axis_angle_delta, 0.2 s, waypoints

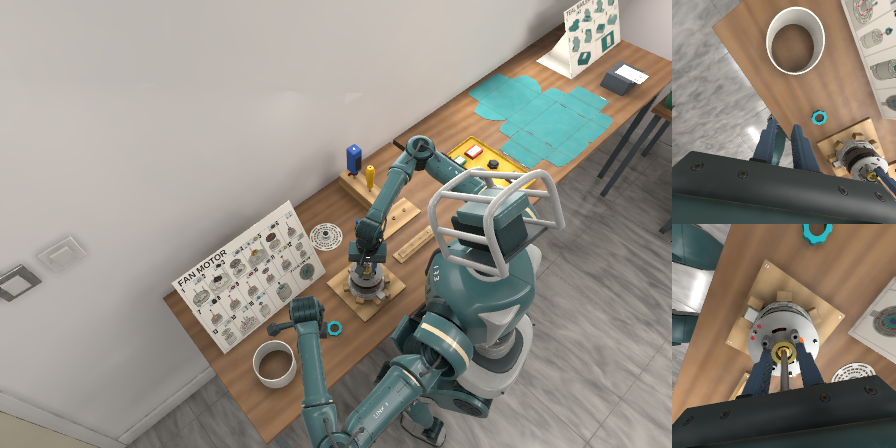R 348 16 902, 1 0 -100, 87 50 1, 33. L 321 332 995, 0 0 -100, 51 -86 0, 21. Base. Camera -11 625 2147, 35 -46 -82, -83 -56 -4

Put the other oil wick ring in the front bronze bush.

right position: 0.0 0.0 -0.7; gripper: 0.1
left position: 0.0 0.0 0.0
base: 0.0 0.0 0.0
